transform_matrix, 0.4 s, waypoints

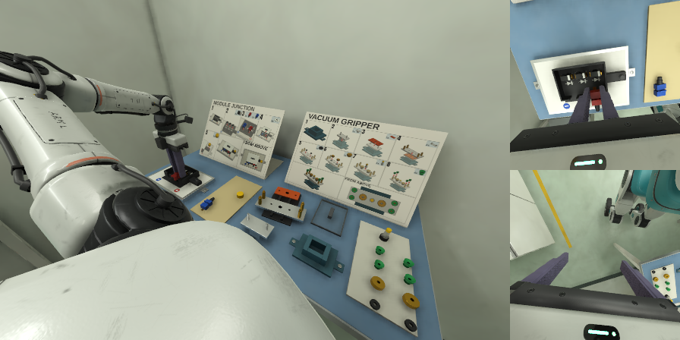R 321 -310 257, 0 0 -100, 0 100 0, 128. L 100 720 61, 0 0 -100, 49 -87 0, 23. Base. Head 63 33. Camera 111 79 443, 38 75 -55, 89 -46 0
right matrix: -1.000 0.001 0.001 0.321 0.001 1.000 0.000 -0.310 -0.001 0.000 -1.000 0.257; gripper: 0.128
left matrix: 0.873 0.487 -0.003 0.100 0.487 -0.873 -0.001 0.720 -0.003 -0.001 -1.000 0.061; gripper: 0.023
base: 0.000 0.000 0.000
head: 1.098 0.578

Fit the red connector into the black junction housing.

right matrix: -1.000 0.001 0.001 0.320 0.001 1.000 0.000 -0.311 -0.001 0.000 -1.000 0.257
left matrix: 0.877 0.480 -0.003 0.100 0.480 -0.877 -0.001 0.720 -0.003 -0.001 -1.000 0.057; gripper: 0.000
head: 1.086 0.580
